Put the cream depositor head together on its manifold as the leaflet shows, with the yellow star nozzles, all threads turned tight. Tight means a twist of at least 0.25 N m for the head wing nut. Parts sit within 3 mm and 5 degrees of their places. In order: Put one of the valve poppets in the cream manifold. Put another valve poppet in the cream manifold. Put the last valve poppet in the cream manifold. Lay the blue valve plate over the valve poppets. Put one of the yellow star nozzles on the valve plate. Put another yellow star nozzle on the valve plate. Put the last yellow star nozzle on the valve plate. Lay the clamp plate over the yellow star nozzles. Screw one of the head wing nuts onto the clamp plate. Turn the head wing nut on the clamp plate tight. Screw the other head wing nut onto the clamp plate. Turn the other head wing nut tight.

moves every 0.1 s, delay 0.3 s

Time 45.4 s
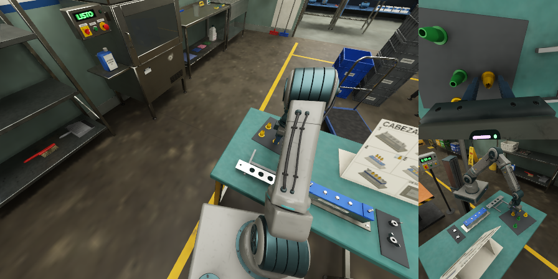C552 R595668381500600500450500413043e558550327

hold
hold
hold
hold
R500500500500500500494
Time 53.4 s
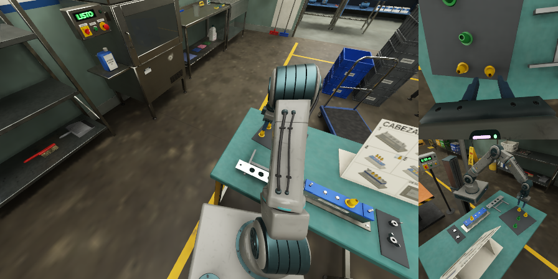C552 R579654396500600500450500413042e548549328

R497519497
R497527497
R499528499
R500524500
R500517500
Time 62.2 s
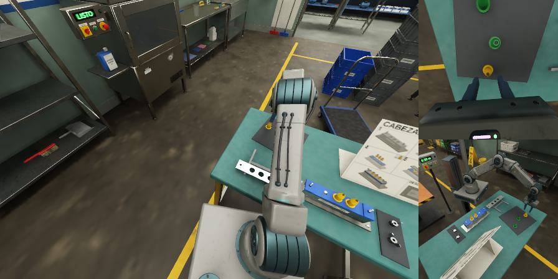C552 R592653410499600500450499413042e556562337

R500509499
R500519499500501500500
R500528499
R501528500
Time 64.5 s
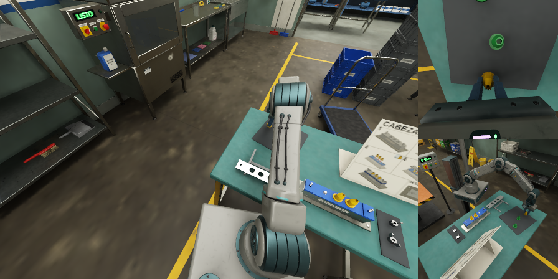C552 R592659410500600500450500414023e556564338

R512479455
R514492449
R514499447
R514501446
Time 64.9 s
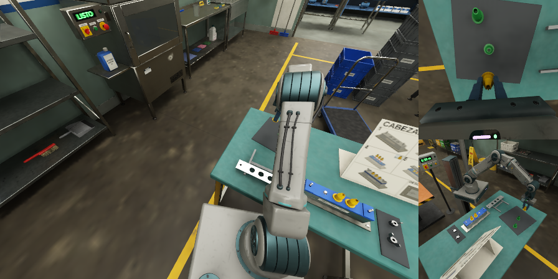C552 R595644399500600501450500414023e555550328

R514500446
R515500446
R515500447
R515501446
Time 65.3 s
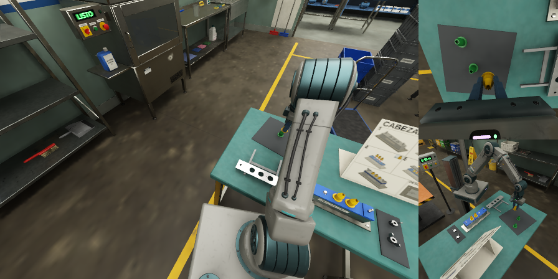C552 R600644380500600500450500414023e556542319

R514500446
R514500446
R514500447
R514501447
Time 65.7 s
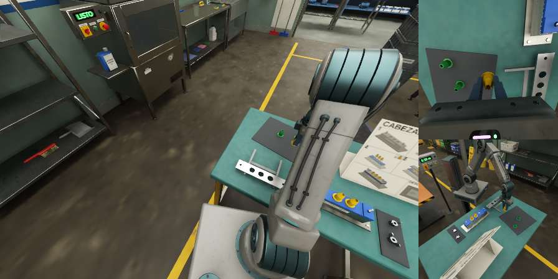C552 R606644355500600500450500414023e558532305

R515500447
R514500446
R515500446
R514501447
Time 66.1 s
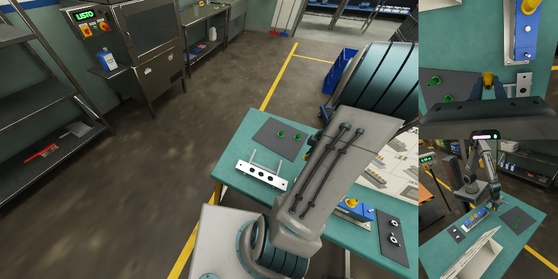C552 R611645333500600500450500413023e560527294

R514503450
R512506455
R508511469
R504514484
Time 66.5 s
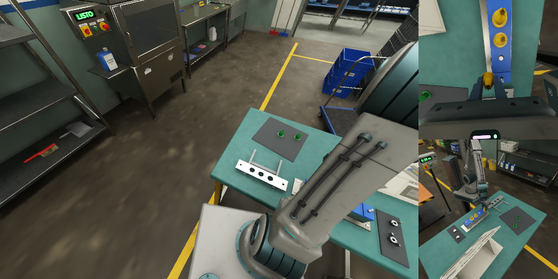C552 R616645314500600500450500413023e561524287

R501511495
hold
hold
R500500500
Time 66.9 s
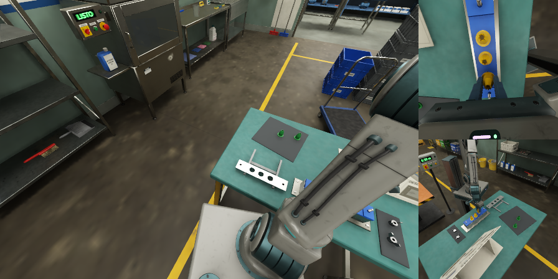C552 R619650303499600500450500413023e565524284

R501501501
R501505501
R501509502
R501511502
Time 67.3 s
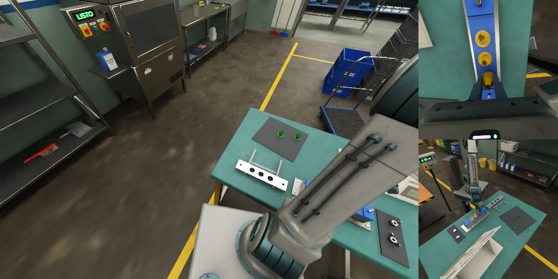C552 R619650303500600500450500413023e565524285

R501510501
R500506500
hold
hold
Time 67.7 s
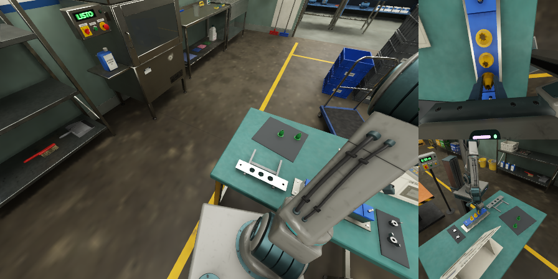C552 R620654304499600500450500413023e568526287

R500501500500499500513
hold
hold
hold
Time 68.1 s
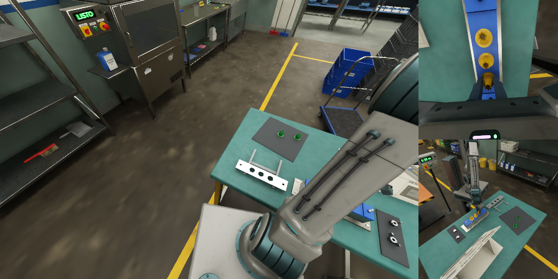C552 R620654304500600500450500413037e568526288

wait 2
R500487500
R498473501500500500504
R488465505
R475467511500500500507
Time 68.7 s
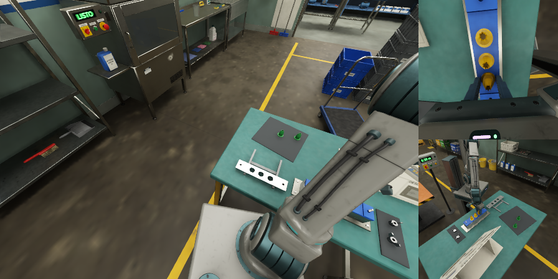C552 R619653303499600500451500413036e567526286

R461481518
R452494521500500500507
R447503523
R447504524500500500507
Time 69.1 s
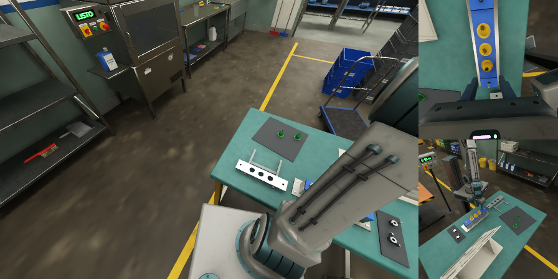C552 R611641308500600500451500413047e556521277

R447506524
R447508523500500501507
R448511523
R450516522500499501507
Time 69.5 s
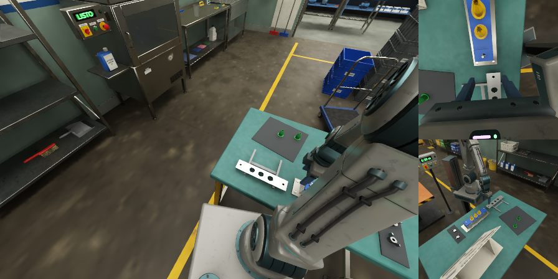C552 R589642317501600500451500413061e549519273

R454521521
R460525518
R473524512
R486521506
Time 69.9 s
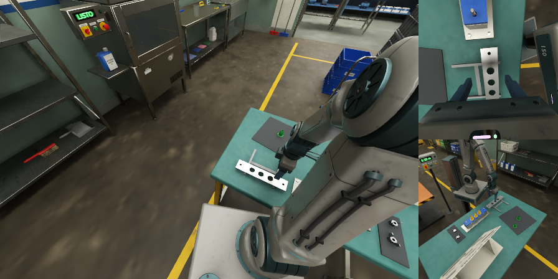C552 R569649327500600500451500413075e546520279

R495513502
hold
hold
hold
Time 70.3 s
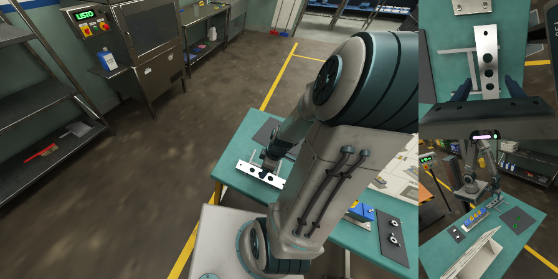C552 R562657330500600500451500413075e545523288

R500508500
R500517499500501500500
R500523499
R500522499
